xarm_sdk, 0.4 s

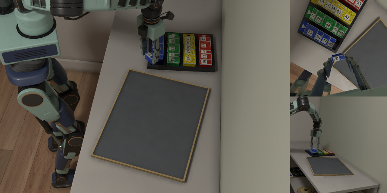R 438 -159 104, 0 0 -100, 47 -88 0, 49. Base. Camera 113 -1249 1288, 17 59 -79, 97 -25 2
arm.set_servo_cartesian([437.9, -158.6, 104.3, 180.0, 0.0, 27.8])
arm.set_gripper_position(303)
base.move(0.0, 0.0, 0.0)

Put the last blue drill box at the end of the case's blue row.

arm.set_servo_cartesian([465.1, -146.0, 96.6, 179.8, 0.0, 59.4])
arm.set_gripper_position(267)
base.move(0.0, 0.1, 0.0)
